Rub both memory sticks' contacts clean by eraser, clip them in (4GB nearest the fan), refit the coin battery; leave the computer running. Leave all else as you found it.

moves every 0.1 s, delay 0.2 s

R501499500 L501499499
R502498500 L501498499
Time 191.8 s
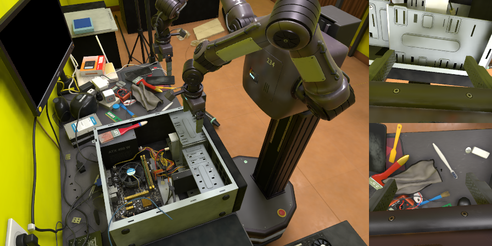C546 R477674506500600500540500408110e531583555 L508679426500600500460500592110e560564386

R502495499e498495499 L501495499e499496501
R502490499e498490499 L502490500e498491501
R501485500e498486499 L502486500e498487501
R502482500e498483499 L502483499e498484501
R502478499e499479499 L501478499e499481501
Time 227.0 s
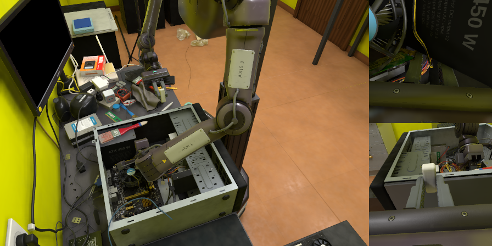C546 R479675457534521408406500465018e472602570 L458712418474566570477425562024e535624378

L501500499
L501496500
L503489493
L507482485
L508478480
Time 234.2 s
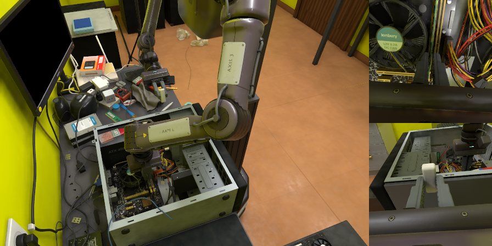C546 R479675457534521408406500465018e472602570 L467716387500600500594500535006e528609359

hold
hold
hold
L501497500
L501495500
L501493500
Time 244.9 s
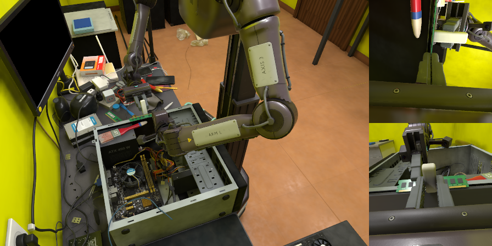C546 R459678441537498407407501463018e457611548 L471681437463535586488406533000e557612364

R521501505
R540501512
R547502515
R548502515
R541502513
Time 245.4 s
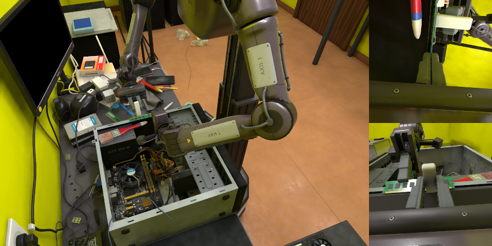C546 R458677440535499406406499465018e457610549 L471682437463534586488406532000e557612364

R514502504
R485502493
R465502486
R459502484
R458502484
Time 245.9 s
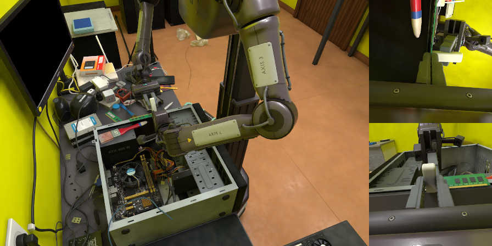C546 R468678444537498407407501463018e459610553 L471681437463535586488406533000e556612364

R465502486
R492501495
R521501505
R540501512
R548502515
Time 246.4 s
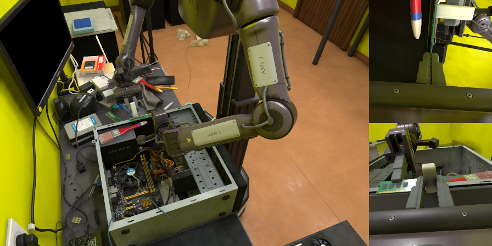C546 R452678438536499407407500464018e455611545 L471682437463535586488406532000e557612364

R548502515
R544502514e515499514
R530501509
hold
hold
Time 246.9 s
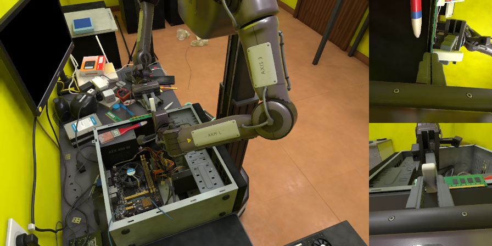C546 R471678445534499406406499466018e462609555 L472682437464535587488406532000e557612364

hold
R489502495
R472502489
R458502484
R458502483
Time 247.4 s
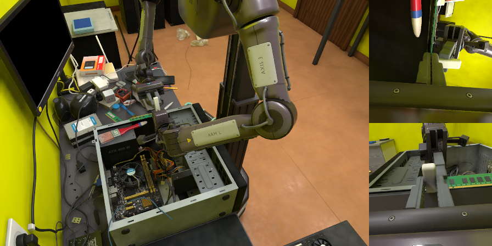C546 R473678446536498407407501464018e462609555 L471681437464535586488406533000e556612364

R458502484
R464502485
R491501494
R520501505
R540501512
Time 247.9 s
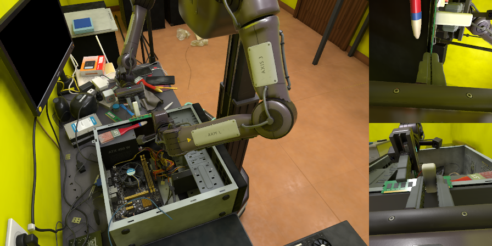C546 R453678439537498407407501463018e455611545 L471681437463535586488406533000e556612364

R546502515
R546502514
R540502512
R513501503
R483502493
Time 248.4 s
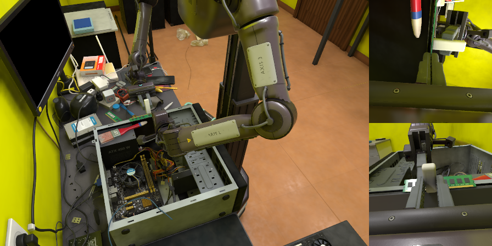C546 R467678444534499406406499466018e460610553 L471682437464535586488406532000e557612364

R464502486
R457502483
R456502483
R463502485
R492501494
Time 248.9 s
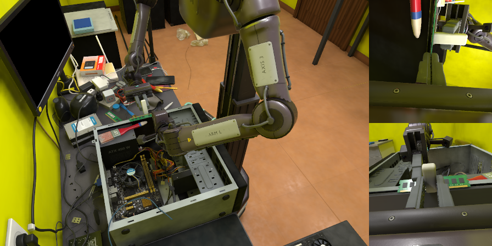C546 R460678441537498407407501463018e457610548 L471681437463535586488406533000e556612364

R521501505
R540501512
R547502515
R547502515
R541502513
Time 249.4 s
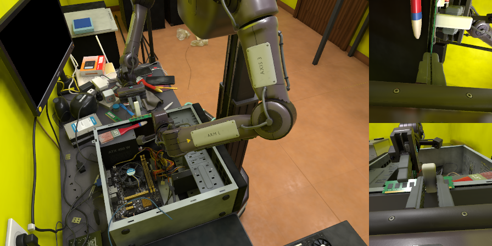C546 R457678440535499406406499465018e457610549 L471682437464534587488406532000e557612364

R514502503
R484502493
R465502486
R459501483
R459502483
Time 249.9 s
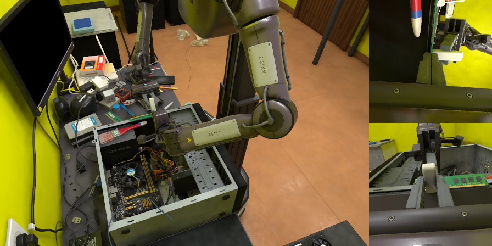C546 R468678444536498407407501464018e459610552 L472681437463535586488406533000e556612364

R465502486
R492502495
R521501505e511501514
R542501512
R550502516
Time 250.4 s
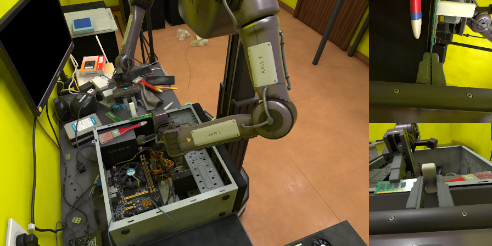C546 R451678438536499407407500464018e454610545 L471682437463535586488406532000e556612364

R549502516
R545501516501499499500
R535495520505499500500
R523489525509499502500
R514490527512500504500
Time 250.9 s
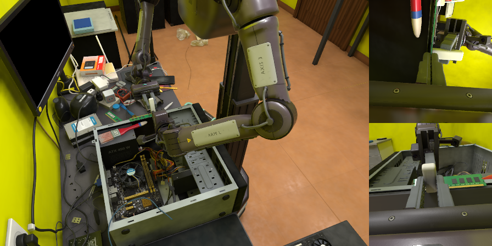C546 R471678446535500406406499465018e461609555 L472682437464535587488406532000e557612364

R511495525514500505500
R507498515510499504500
R503499505
hold
hold
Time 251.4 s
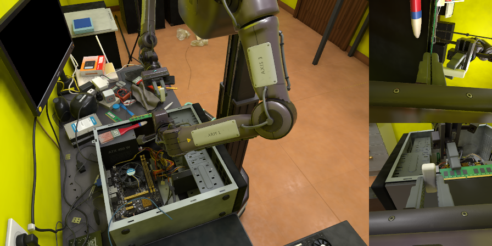C546 R479674458535521409406500465018e461596569 L471682437464535586488406532000e556612364

R506500501 L501490497496505512500
R510500503 L502482495491510524500
R512500504 L503481494488513532500
R512500504 L503485494486515536500
R512500503 L503487494486515538500
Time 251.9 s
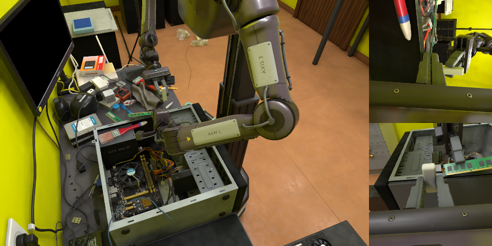C546 R481674458535521409407500464018e462596569 L471678436464534587507408539000e557609362

R511500503 L503488494486515538500
R511500504499501500500 L503490495486515538500
R511500504 L502492496486515538500
R512500504 L502494497486515538500
R512499503 L501496498486515539500
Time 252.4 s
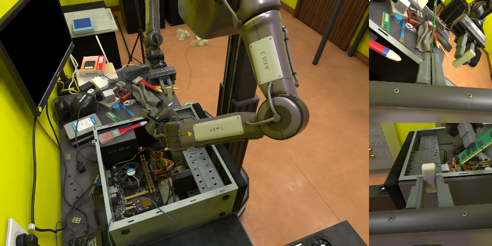C546 R487675460534521409406500465018e464596571 L473671433465534587572450549000e557602354

R512500503 L501499500486515539500
R511500503 L501501502486515538500
R507500503 L500504503487515538500
L500507504487516538500
L499509505487516538500
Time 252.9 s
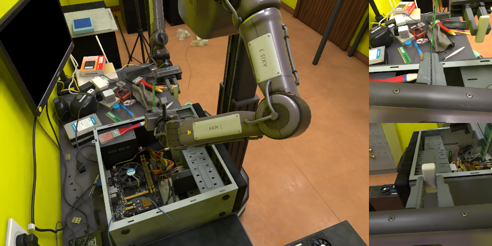C546 R492675462534521408406500465018e465595572 L473670432465534587593525527000e555598351

L498510506487516539500
L499511508487516539500
L499511507486516538500
L499511506487514535500
L499512505490512529500
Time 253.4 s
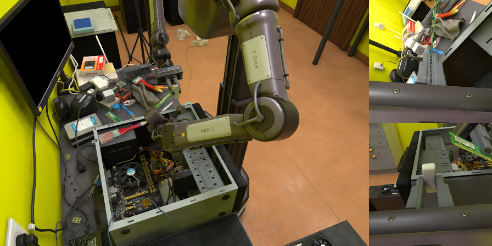C546 R493675462534521408406500465018e465595572 L472675435468533589554583489000e548600351

L501512504494507517500
L500510501
L501506500
L501501500500500500500
hold
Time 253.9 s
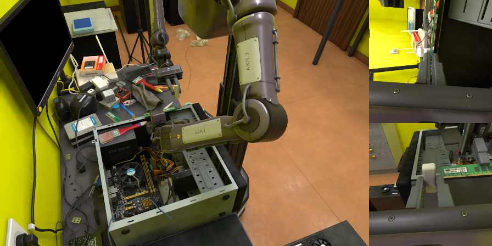C546 R493675462534521408406500465018e465595572 L471681437469534589513594468000e544603353

hold
R493501488493500498500
R486503476487499495500
R485503473486499495500
R487503477489500496500
R493505486494501498500
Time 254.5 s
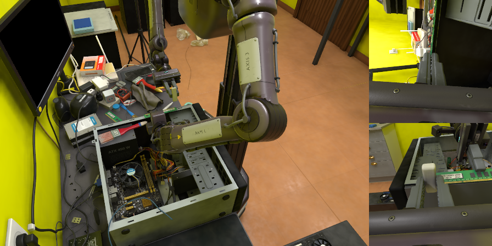C546 R490675457535510407407500464018e465601567 L471682437469534589512594468000e544603353

R499505495
R502503500
hold
hold
R486501495
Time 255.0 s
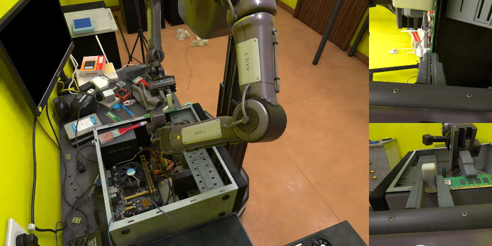C546 R486677450535499406406500465018e466609560 L471682437469534589512594468000e544603353

R472501490
R462501486
R463501486
R462502486
R468501487
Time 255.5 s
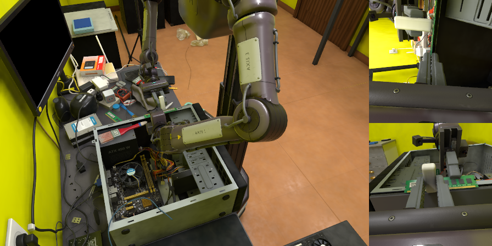C546 R477677447536498407407501464018e463609556 L471682437469535589512594468000e544603353

R493501496
R522501506
R541502513
R546502516
R547502516
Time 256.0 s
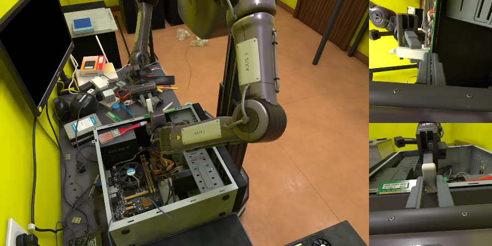C546 R469677444535499406406499465018e460610554 L471682437469534589513594468000e544603353

R540501513
R512501503
R481501492 L500500501500500500500
R462501485
R458501483 L500500501
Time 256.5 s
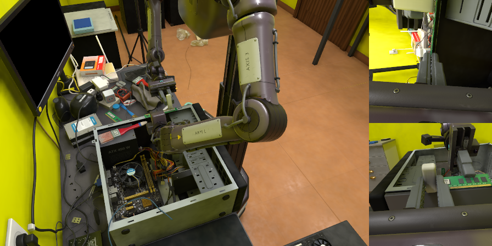C546 R486678450535499406406501465018e465609559 L471682437469535589512594468000e544603353

R457501483
R463502486
R490501495
R519501505
R537501512
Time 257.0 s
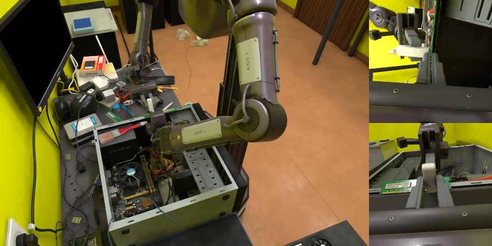C546 R467677443537498407407501463018e459610552 L471682437469535589512594468000e544603353

R544502515
R544501514
R539501512
R511501503
R482501493
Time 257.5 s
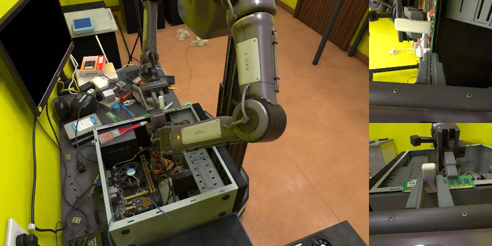C546 R481677448535499406406499465018e464609558 L471682437470534589512594468000e544603353

R462501486
R458501484
R457501484
R463501486
R491501495
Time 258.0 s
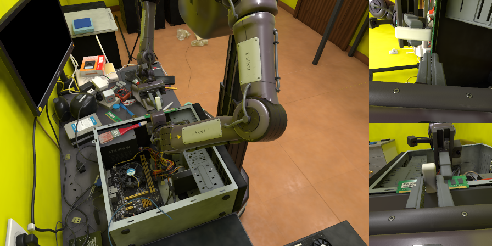C546 R473677446536499407407501464018e461609555 L471682437469535589512594468000e543603353

R521501506e511501509
R541501513
R547501515
R546501515
R539501513
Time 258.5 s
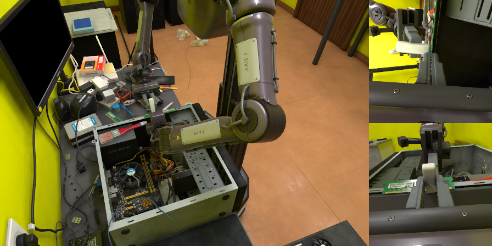C546 R472677445534499406406499466018e462609555 L471682437470534589512594468000e544603353

R511501503
R483501493
R464501486
R459501484
R458501484
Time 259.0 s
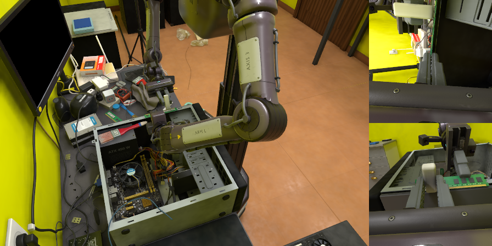C546 R482678449536498407407501464018e464609558 L471682437470535589512594467000e543603353

R465501486
R492501496
R521501506
R540501513
R547501515
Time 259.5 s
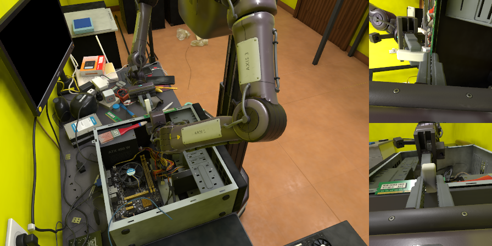C546 R466677443536499407407500464018e459610552 L471682437469535589512594468000e544603353

R547501515
R540501513
R511501503
R482501492
R462501486
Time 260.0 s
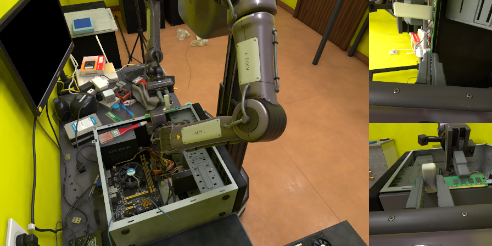C546 R485677450534499406406499466018e465608559 L471682437470535589512594468000e544603353

R457501484
R458501484
R465501486
R490501495
R520501505
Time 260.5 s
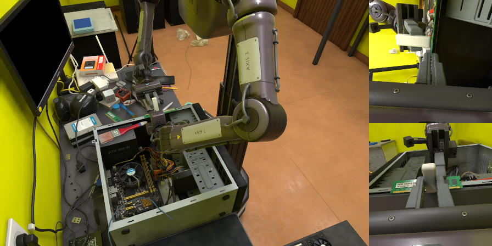C546 R470678445536498407407501464018e460610553 L471682437469535589512594468000e543603353

R539501512
R546501515
R545501515
R539501512
R510501502
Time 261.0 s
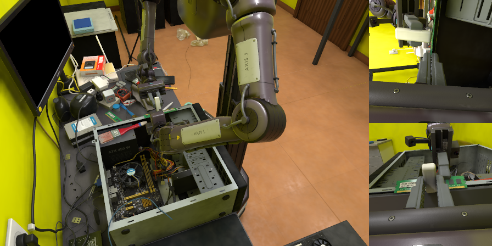C546 R477677447534499406406499466018e463609557 L471682437470534589512594468000e544603353

R481501492
R461501485
R457501483
R457501483
R461501485
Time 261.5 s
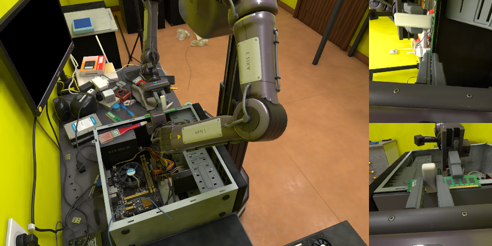C546 R478678448536498407407501464018e462609556 L471682437469535589512594467000e543603353

R489501495
R519501505e510501509
R538501512500500500500
R546501515
R545501514
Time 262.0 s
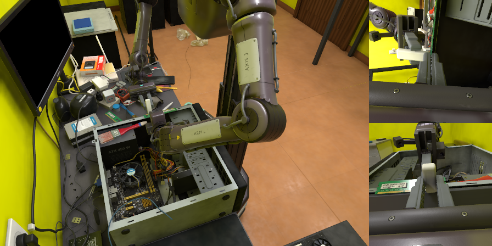C546 R467678444534499406406499466018e461610554 L471682437470534589512594468000e544603353

R541501512
R527501508
hold
hold
hold
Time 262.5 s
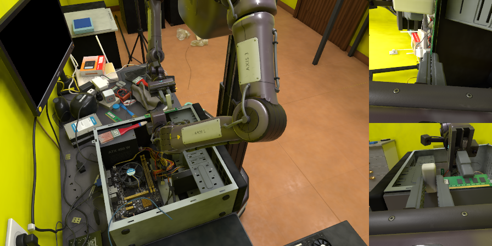C546 R486678451534498406406499466018e466609560 L471682437470535589512594468000e544603353

R487501494
R471501489
R457501484
R457501483
R458501483
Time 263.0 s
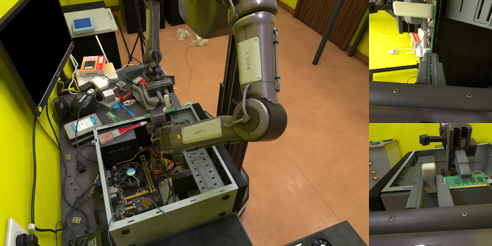C546 R482678449536498407407501464018e464609558 L471682437470535589512594467000e543603353

R462501485
R491501495
R521501505
R541501512
R548501515
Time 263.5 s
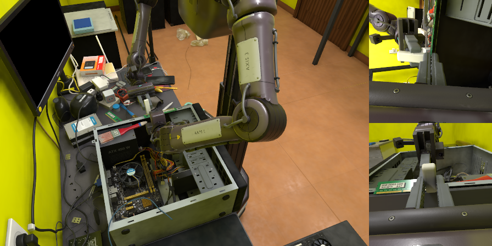C546 R465678443536498407407500464018e459610552 L471682437469535589512594468000e544603353

R547501515
R540501513
R512501503
R482501492
R463501485
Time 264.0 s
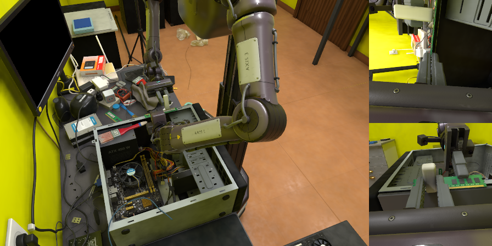C546 R484678450534498406406499466018e465609559 L471682437470535589512594468000e544603353

R457501483
R456501483
R463501485
R491501495
R520501505
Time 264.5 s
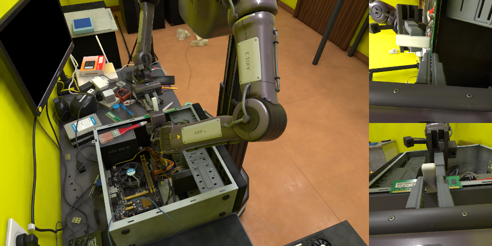C546 R470678445537498407407501463018e460610553 L471682437469535589512594468000e543603353

R538501512
R546501515
R546501514e514499512
R539501512
R511501502
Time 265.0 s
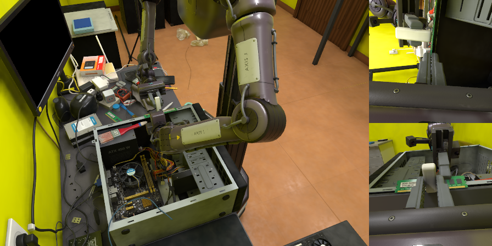C546 R477678447534498406406499466018e463609557 L471682437470534589512594468000e544603353

R481501492
R462501485
R456501483
R456501483
R461501485
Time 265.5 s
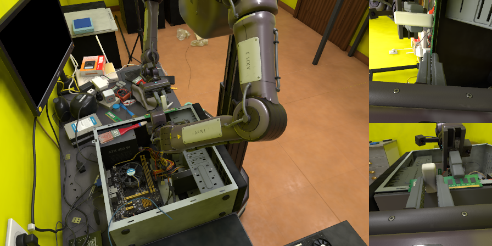C546 R479678448537498407407501463018e463609556 L471682437470535589512594467000e543603353

R489501494
R518501505
R538501512
R546501514
R545501514
